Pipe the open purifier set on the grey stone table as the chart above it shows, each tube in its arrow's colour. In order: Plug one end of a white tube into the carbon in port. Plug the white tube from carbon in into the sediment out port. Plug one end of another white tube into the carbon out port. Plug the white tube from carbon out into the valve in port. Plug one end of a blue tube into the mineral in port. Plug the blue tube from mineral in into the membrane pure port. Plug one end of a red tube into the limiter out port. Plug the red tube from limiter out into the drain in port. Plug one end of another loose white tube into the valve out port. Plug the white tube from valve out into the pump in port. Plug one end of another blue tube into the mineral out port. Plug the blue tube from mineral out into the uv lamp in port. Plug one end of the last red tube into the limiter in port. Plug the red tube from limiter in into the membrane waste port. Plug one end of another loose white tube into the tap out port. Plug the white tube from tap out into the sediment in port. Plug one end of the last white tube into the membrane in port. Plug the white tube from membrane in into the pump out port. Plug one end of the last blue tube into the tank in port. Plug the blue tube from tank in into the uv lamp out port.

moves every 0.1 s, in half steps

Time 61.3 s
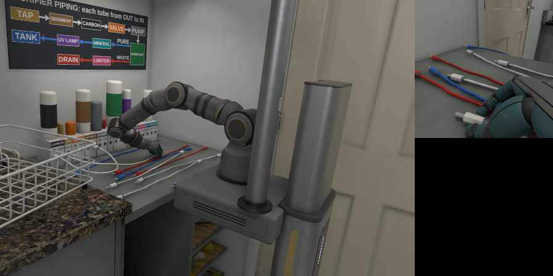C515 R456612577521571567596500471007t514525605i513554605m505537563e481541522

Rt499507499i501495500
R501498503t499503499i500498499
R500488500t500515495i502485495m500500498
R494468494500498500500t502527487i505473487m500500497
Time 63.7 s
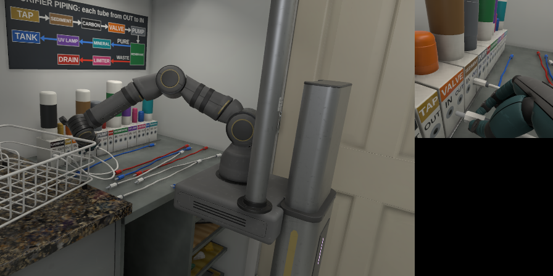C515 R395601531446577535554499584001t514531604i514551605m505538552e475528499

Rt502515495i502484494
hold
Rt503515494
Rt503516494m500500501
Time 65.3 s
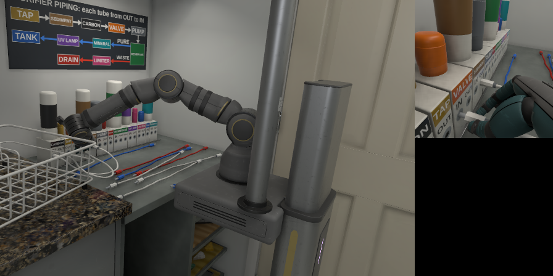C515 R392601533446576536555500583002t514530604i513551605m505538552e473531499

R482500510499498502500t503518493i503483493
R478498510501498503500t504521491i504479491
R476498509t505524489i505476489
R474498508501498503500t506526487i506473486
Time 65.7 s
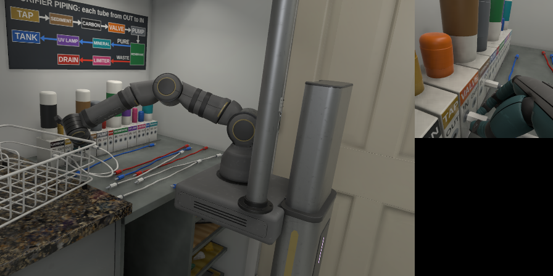C515 R389601534446576536555500584001t511532604i513552605m505538552e472534499

R472500507501496503500t507528485i507469483
R472500507t506531482i507466481
R476498504
R476498504t506529483
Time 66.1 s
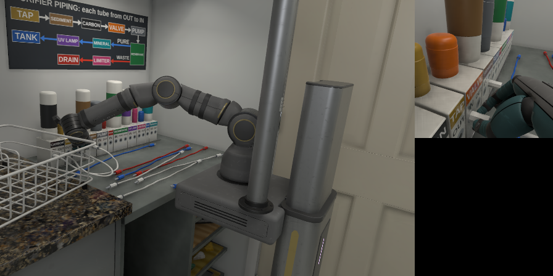C515 R388601534446576536555500584000t510535603i512554606m505538553e472536499

R479496504
R485498505
R494498506501498503500
R501500506500498500500
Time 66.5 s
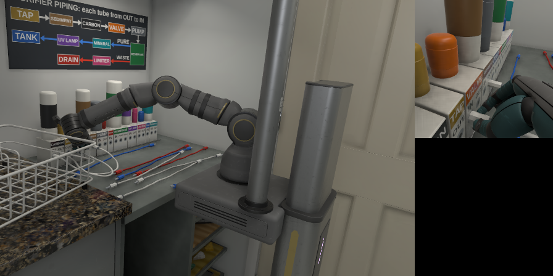C515 R388601534446576536555500584000t510535603i512554606m505538552e472536499

R507500507498500499500
R507500507
hold
hold
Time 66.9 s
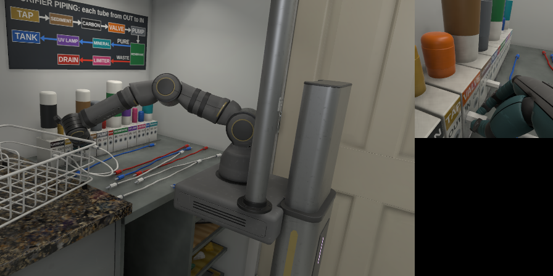C515 R389601534446577535555500584000t512532603i513552605m505538552e472534499

Rt505532482i507468482
hold
Rt504525488i505475488
R501498503t501509497i502491498
R502498501t500500499i500501500
Rt500499500i500502500
Rt500499500i500502500
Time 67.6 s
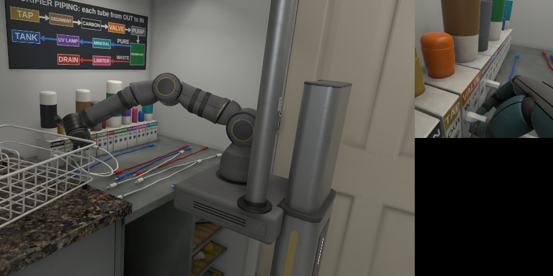C515 R389601534446577535555500584003t512530604i513553606m505538553e472534499

R503492502t500499500i500502500
R509482501t500494500i500504500m500500501
R521466504500504500500t501493500m500500502
R539454510499508502500i500501499m500498506
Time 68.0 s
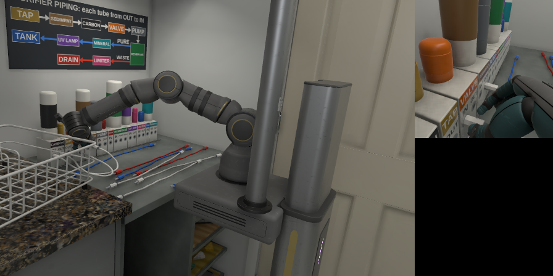C515 R390599534446577535555500583010t512525604i513557606m505538553e473531500

R559448530500518504500i500499500m500499507
R575452551500528504500m500499506
R586464570500538507500m500499503
R589474581500544507500m500500502
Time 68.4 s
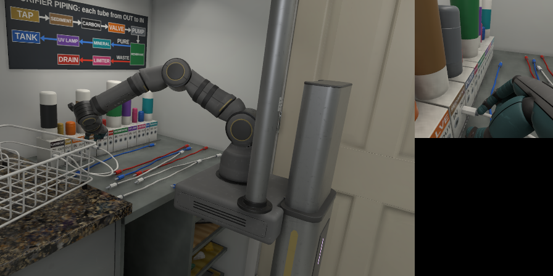C515 R402590541449575543566502575012t512522604i513557606m505536560e479521503

R590486586499548509500m500500502
R588492590499550509500
R587498591499550509500
R586502593499550509500m500501501
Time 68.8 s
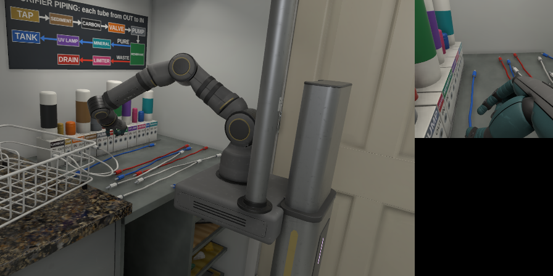C515 R417589557459572556585507553012t512522604i513557606m505536562e484518508

R586506593499550509500
R582508593499550509500
R576512589499548509500
R571516584500546507500
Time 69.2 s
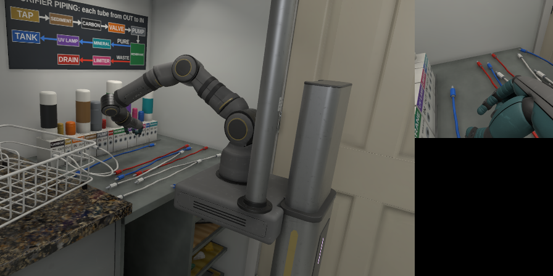C515 R432590573474571566596512526012t512522604i513556606m505537563e486519515

R560518570500538507500
R548518555501530506500
R531516538500518504500
R517514522
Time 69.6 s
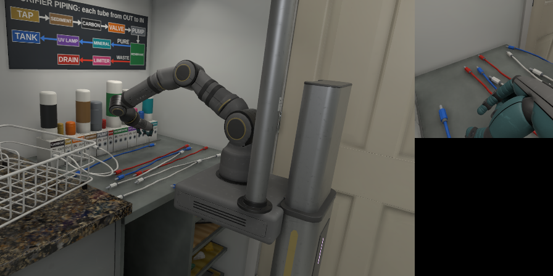C515 R441593584485570570599516506012t512522604i513556606m505537563e487523520

R506510509
hold
hold
hold
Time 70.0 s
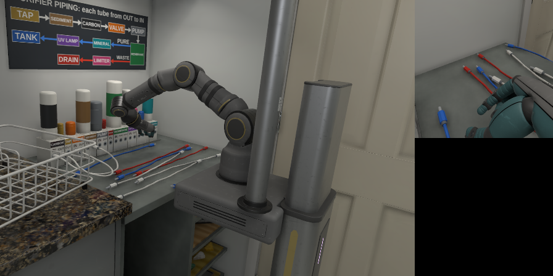C515 R442594585485570570599516505012t512522604i513556606m505537563e487524521

B500499500
B502491500
R502500501 B505478500
B507469500
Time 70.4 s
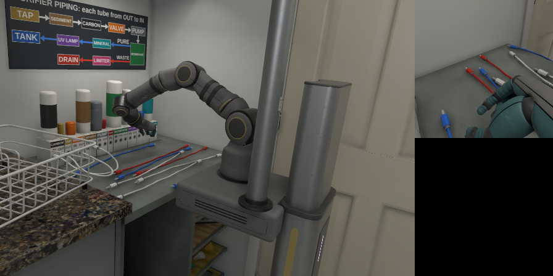C515 R444594590485570570599516505012t512522604i513556606m505537563e488524524

B506472500
B503485500
hold
hold
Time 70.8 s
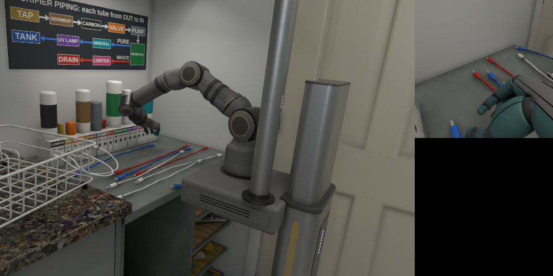C515 R446595596485570570599516505012t512522604i513556606m505537563e491524532

hold
hold
hold
hold
R500514512t500497501i499503500
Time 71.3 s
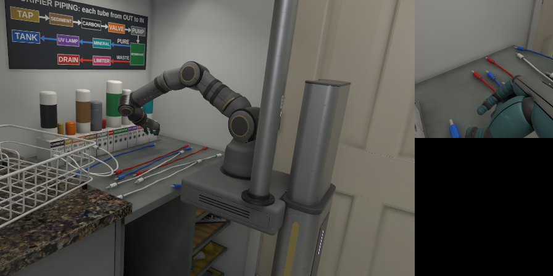C515 R446595595485570570599516505012t512522604i513556606m505537563e491524531

R497528524t500495501i499505500
R495546539t500496500
R492556547i500503500
R494560548
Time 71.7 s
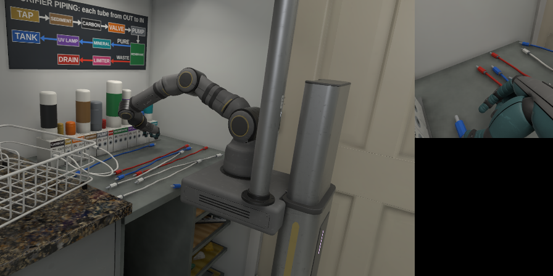C515 R445601601485570570599516505018t512518604i512561606m505537563e489531534

R496558545
R501546533
R504532521
R505520510
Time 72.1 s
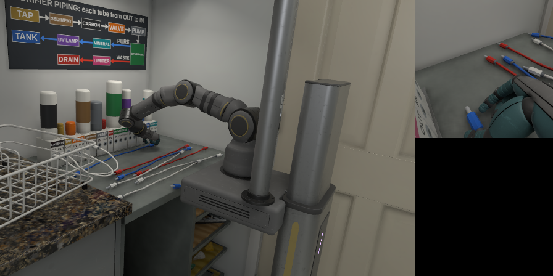C515 R445610607485570570599516505019t512518604i513561606m505537563e487541536

R503514507
R502510504
hold
hold
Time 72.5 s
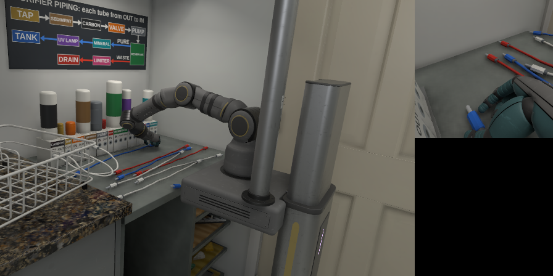C515 R446611608485570570599516505018t512518604i513560605m505537563e487542537

hold
R499506502t500505500i499495500
hold
R499508502i499495500
Rt500504500i500493499
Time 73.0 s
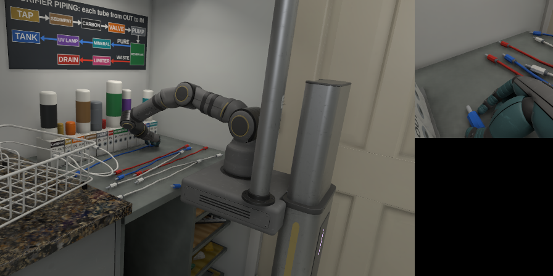C515 R446611608485570570599515505013t513522604i513557606m505537563e487542537

Rt500504500
Ri500494499
Rt500500499i500499500
R497504501t501513496i501487496m500500498
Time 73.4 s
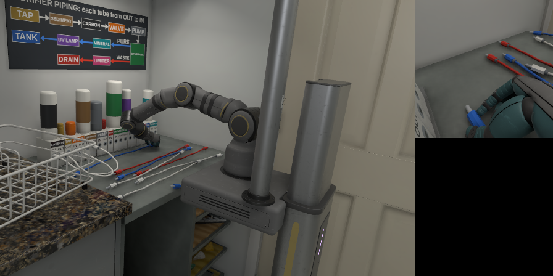C515 R446612608485570570599516505010t513523604i513555605m505537563e487542537

R497500501t503525490i504475489m500500497
R497492501t504533484i506468482
R500480500500494500500t504530485i506471484m500500497
R502468501499488497500t503523490i505477489m500500497
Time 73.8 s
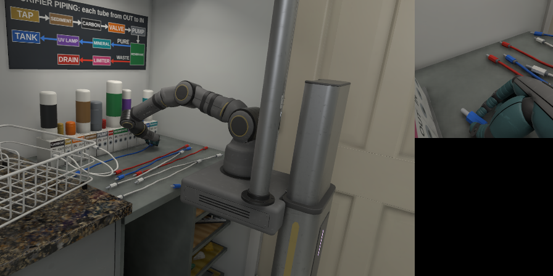C515 R445610608484570570599516507002t511529603i513550604m505537559e487541537

R505456503497474493500t503515495i503484493
R509448505496462491500t503510497i502488495m500500497
R514444511495448490500t504511497
R519442514495440490500t504513496i502486495m500500498
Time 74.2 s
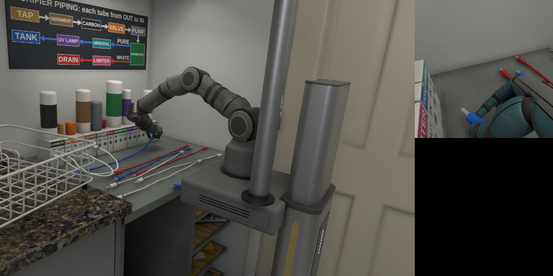C515 R446602609472573563595511530004t512527603i513550604m505537556e492529536

R522444521495434490500m500500498
R526448523495432490500t504518493i503483493m500500498
R529456532498432492500t504521492i504480491m500500498
R532468539500432493500t503514495i502486494m500501498
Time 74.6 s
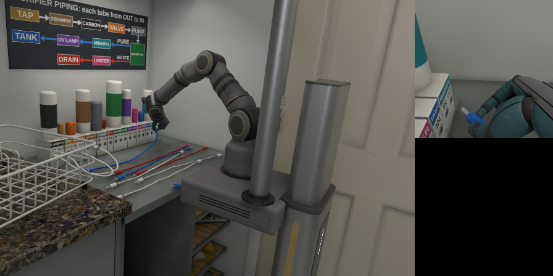C515 R450593613454576546576507565003t512528603i513550604m505537554e503514535

R528492546503432495500t503512496i502488495
R519514545504432498500t503513495i503486494
R505534538504434498500t503517494i503483493
R497542528506438499500t503521492i504480491
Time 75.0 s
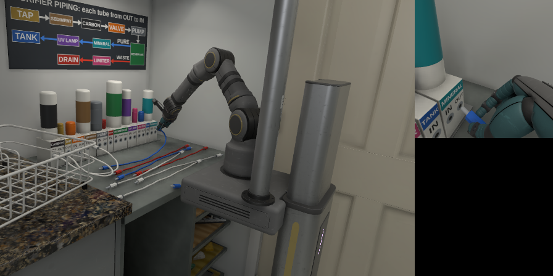C515 R453594619442576529549504587004t513528603i514550604m505538553e511510537

R493542519506448499500t504524489i504477488
R492534514504458500500t504526487i505474486
R492522509503474499500t504529485i506472484
R492514505502486501500
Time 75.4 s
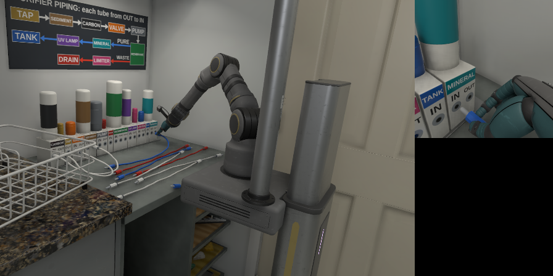C515 R451601621437576514523501597002t512530603i514550604m505538553e516515544

Rt503523490i504475488
Rt504516494i503482493m500500499
Rt504512496i502487495
hold
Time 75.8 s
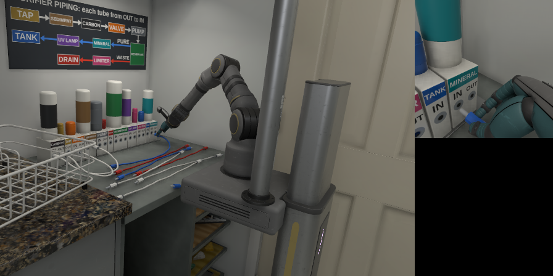C515 R451602621437576513521501598003t512528603i514549605m505538552e517516546

hold
Rt503515495i502485495m500500501
hold
R498498503500502500500
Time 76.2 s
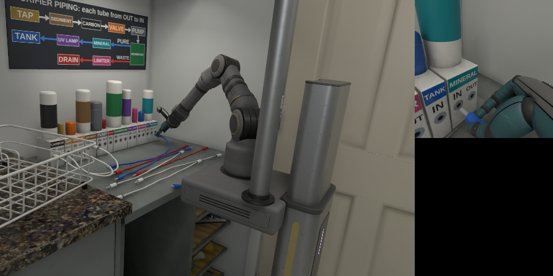C515 R451602621436576514521501598003t513528604i513549605m505538552e517516546

R494498506500506500500
R490498508501508498500
R489498507
R491498506
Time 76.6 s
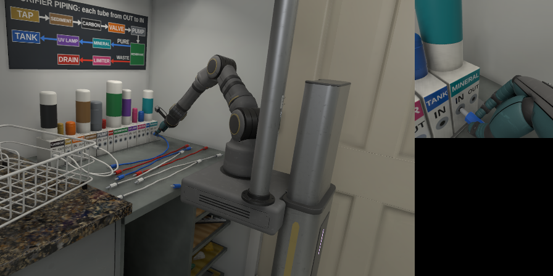C515 R449601623438576516525500597003t513528604i513549605m506538553e514516545

R493500507500502500500
R495500504
hold
hold
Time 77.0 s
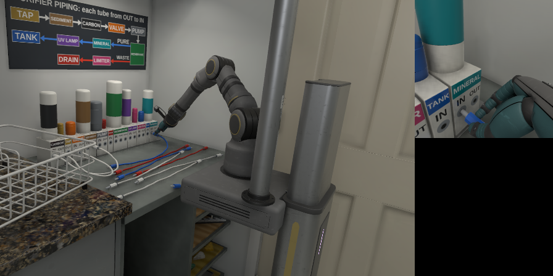C515 R449601623438576516526500597003t512528604i513549605m506538553e512517544

R495498504
R491498506
R488498509t504518494i503483493
R484498507t505521492i504480491
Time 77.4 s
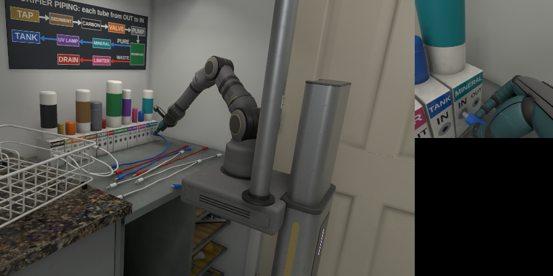C515 R448601624438576516526500597003t511528604i513548605m506538553e511518544

R478500505499500502500t506525490i505477489
R475502503t507529487i505475487
R471504501t507532484i506473484
R471504498501498503500t509534482i507470482
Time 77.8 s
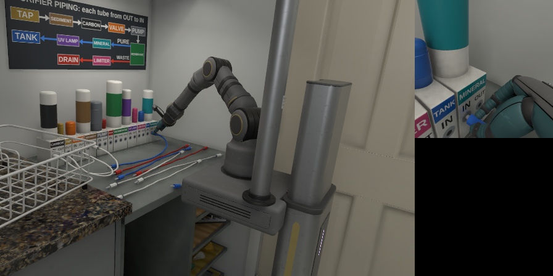C515 R446601625437576517526500596002t510528604i514547605m506538553e509518543

R466504498
R466506498498496503500t507533482i507470481
R464508497
R466510493
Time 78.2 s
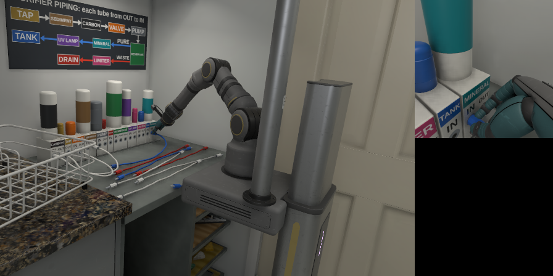C515 R445600625437575517526501596001t510529604i513548605m506538553e508519543

R466508493
hold
R473508495
R480508497500496500500
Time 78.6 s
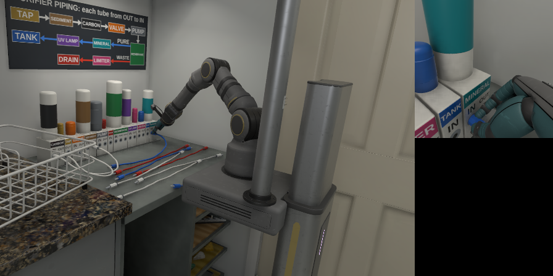C515 R445600625437576517527501596001t509530603i513548605m506538553e507519543

R487508499
R492508502
R498506503500498500500
R502506504499498497500
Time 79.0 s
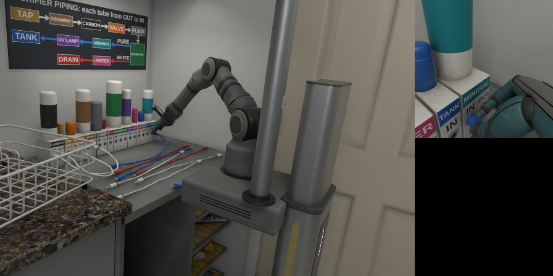C515 R445600625437576517526500597001t511529604i514547605m506538553e509519543

R501506506
R500506504
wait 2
Rt502518493i503484493
R501506503t499500500i500501500
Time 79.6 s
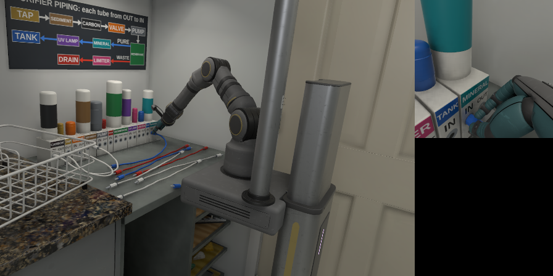C515 R446600625438576517526500597002t512528604i514546605m506538553e509518543

Rt500499500
R502504501t500500499i500502500
R502498501t500500499
R504488498t500499500i500502500
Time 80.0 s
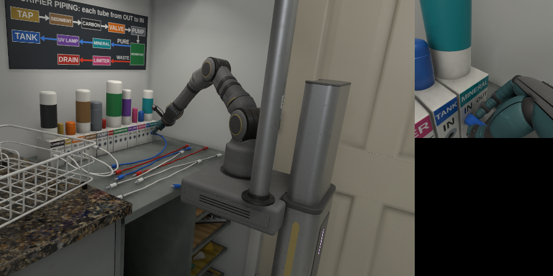C515 R446601625438576516526500597006t512525604i514549605m505538553e509518543

R508472484t500496500i499507500m500498503
R511456467m500499503
R508450437t500498500m500499506
R502454412t501500500
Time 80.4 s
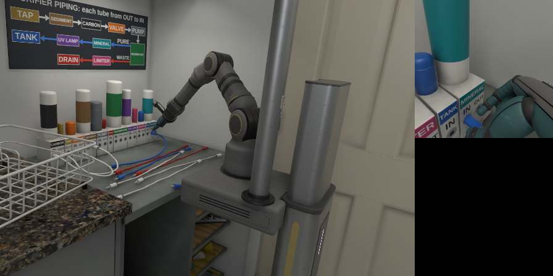C515 R447595620438576517526500597012t512522604i513555605m506537556e511512539

R494466391501498503500
R487476379502494504500m500500502
R485486376506482509500m500500502
R482492374512468515500
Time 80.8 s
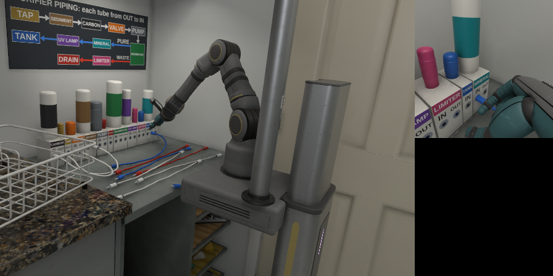C515 R446589601435575516522499597012t513522604i513556605m506536560e515503530

R479498374519454519500m500500502
R474500374520444521500e546496517
R473504373517440518500m500500502e539502521
R472506374514438511500
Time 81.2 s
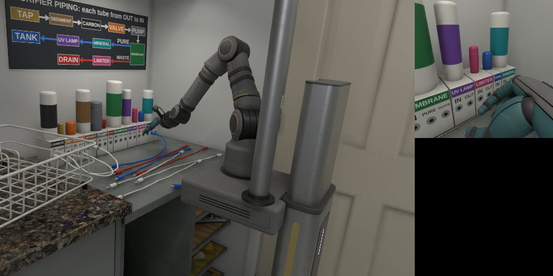C515 R442589578425566503494488599012t513522604i513556605m506536561e523501531

R470508378510438504500
R469510382503436495500
R471514391496436488500
R473516403490438482500
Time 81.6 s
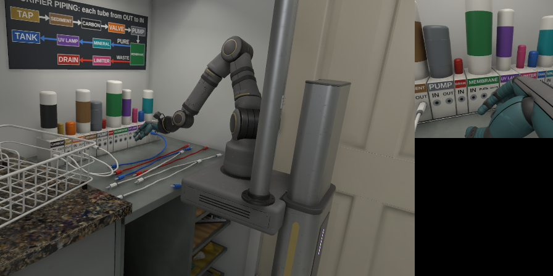C515 R437590559427566482463485592012t513522604i513556605m506536562e525501532

R476518422485446482500
R480518441485454482500
R487516464490468486500
R493514484494482491500
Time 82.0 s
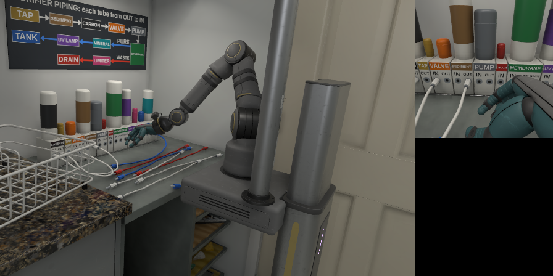C515 R434594544446571454433498575012t513522604i513556605m506536562e529505538

R497510493
hold
hold
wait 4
R497500501
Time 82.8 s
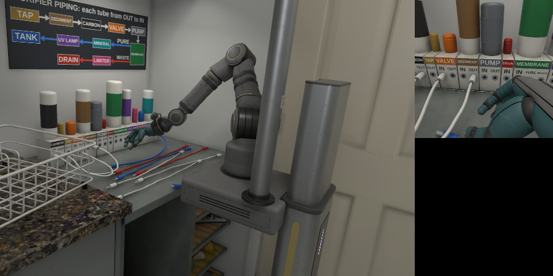C515 R434595543449571452431500573012t513522604i513556605m506536562e529506540

hold
hold
hold
R495516497499496502500
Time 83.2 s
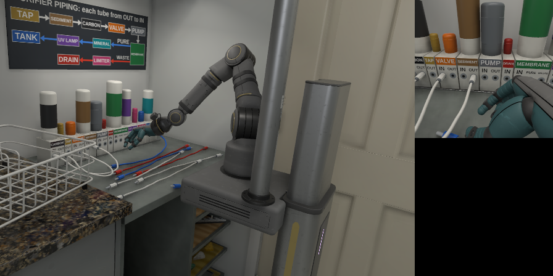C515 R433595543449571452431500573012t513522604i513556605m506536562e529506540

R488536493497494501500
R477558484498492499500
R471568475
R468562471500496500500
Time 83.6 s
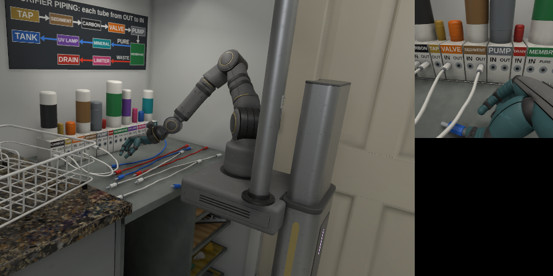C515 R430603540451571449428500570012t513522604i513556605m506536562e523512545

R470550472
R478536479
R484524483
R488518488
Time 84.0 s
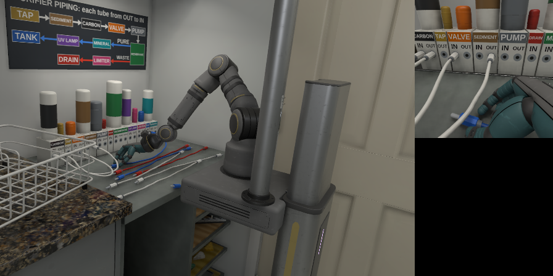C515 R426611536451570449428500569012t513522604i513556605m506536562e515517546

R492512490
hold
hold
R498502499t500504500i501497500
Rt500510498i501491498m500500498
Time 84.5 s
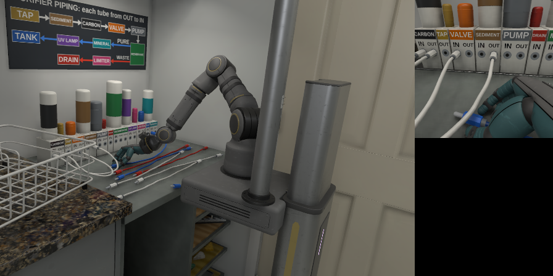C515 R425612535451570449428500569011t514523604i513556605m506536562e513518545

Rt501515496i502485496m500500497
Rt500517495i502484495
R500502500t502524489i504478489m500500497
Rt501518493i503484493m500500497
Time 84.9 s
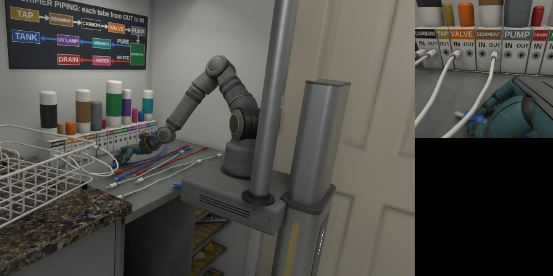C515 R424612534451570449428500569002t514529603i514550604m506536559e513518545

R498502499i503483493
R500502500t501521491i503480491m500500497
R502500504t502524488i503477488
R508498510t502526487i503474486m500500497
